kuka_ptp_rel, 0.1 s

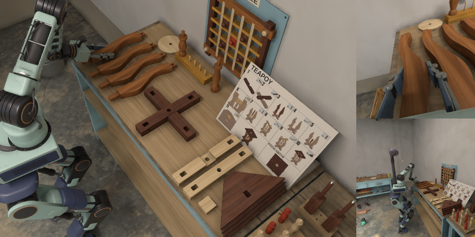R joints -41 59 25 111 56 -68 154, 474 415 50, 85 12 -51, 14 -99 1, 55. Torso joints 287. Base. Camera 139 -860 1247, 30 51 -81, 87 -49 1

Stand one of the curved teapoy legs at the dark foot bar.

PTP_REL {A1 1.16, A2 -2.70, A3 -0.45, A4 2.19, A5 -1.42, A6 1.79, A7 -2.50}
GRIP(45.8)
